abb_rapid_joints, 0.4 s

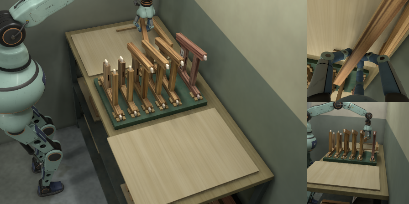R joints -9 57 50 -3 68 25, 660 95 123, -1 -4 -100, 97 -26 1, 17, tips 0 -25 146, 5 11 140, -6 11 140. Torso joints 308. Base. Camera -32 -1434 1315, 32 62 -72, 92 -39 7
MoveAbsJ [-8.9,57.4,50.5,-3.4,67.6,25.3], vmax, fine, tool0;
g_MoveTo 17.0;
Set_thumb [0.0,-24.6,146.0];
Set_index [5.2,11.3,140.5];
Set_middle [-5.5,11.2,140.0];
Set_torso [308.0];
Set_base [0.0,0.0,0.0];

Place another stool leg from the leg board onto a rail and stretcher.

MoveAbsJ [-3.4,39.0,74.2,-5.4,62.5,63.1], vmax, fine, tool0;
g_MoveTo 2.3;
Set_thumb [0.0,7.0,128.2];
Set_index [-14.9,-8.7,121.6];
Set_middle [13.5,-7.7,122.3];
Set_base [0.0,-0.1,0.0];
